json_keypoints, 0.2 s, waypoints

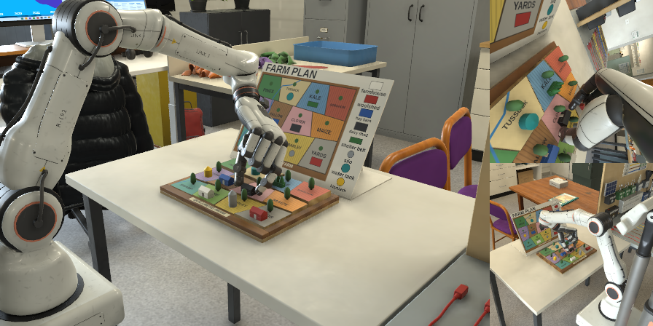R 525 -124 851, -48 0 -88, 1 -100 0, 26, tips 21 34 176, 21 99 178, 9 63 90, -14 59 83, -31 58 75. Base. Camera -195 -837 1284, 66 67 -35, 71 -70 -1
{"arm": {"points": [582.4, -124.2, 956.1, 524.9, -101.3, 850.8, 525.2, -147.5, 850.7], "thumb": [20.8, 33.6, 176.5], "index": [21.3, 99.2, 178.2], "middle": [9.5, 63.0, 90.4], "ring": [-14.3, 59.3, 82.7], "little": [-31.1, 57.8, 75.0]}, "base": [0.0, 0.0, 0.000]}

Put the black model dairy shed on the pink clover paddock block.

{"arm": {"points": [582.0, -124.1, 966.6, 524.6, -99.1, 861.1, 525.6, -149.1, 860.6], "thumb": [21.6, 29.6, 176.4], "index": [21.3, 102.6, 178.2], "middle": [8.5, 62.0, 103.4], "ring": [-14.3, 57.3, 91.7], "little": [-30.1, 55.8, 82.0]}, "base": [0.0, 0.3, 0.000]}
